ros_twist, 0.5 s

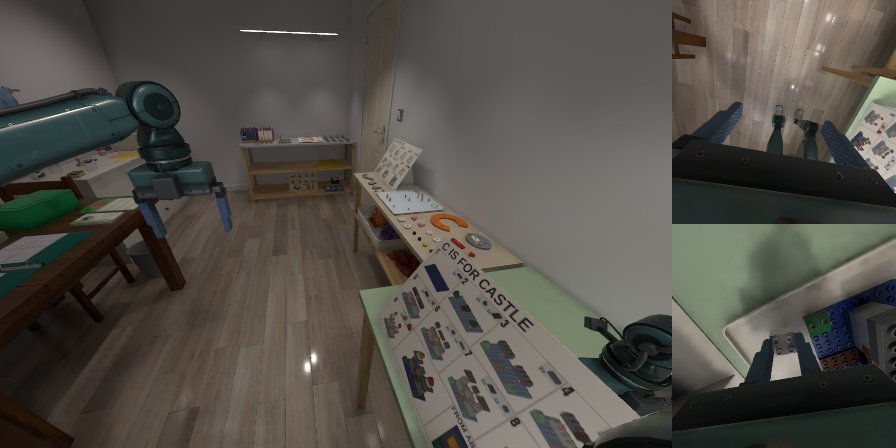R 222 -525 50, 0 -1 -100, -24 -97 1, 30. L 533 184 345, 0 0 -100, 0 -100 0, 110. Base. Camera 118 -17 571, 85 -16 -51, -19 -98 0

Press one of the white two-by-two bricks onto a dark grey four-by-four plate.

right_twist: {linear: {x: -0.027, y: -0.121, z: 0.168}, angular: {x: 0.00, y: 0.01, z: 0.21}}
right_gripper: {position: 0.001}
left_twist: {linear: {x: 0.000, y: 0.000, z: 0.000}, angular: {x: 0.00, y: 0.00, z: 0.00}}
left_gripper: {position: 0.110}
cmd_vel: {linear: {x: 0.000, y: 0.000}, angular: {z: 0.000}}
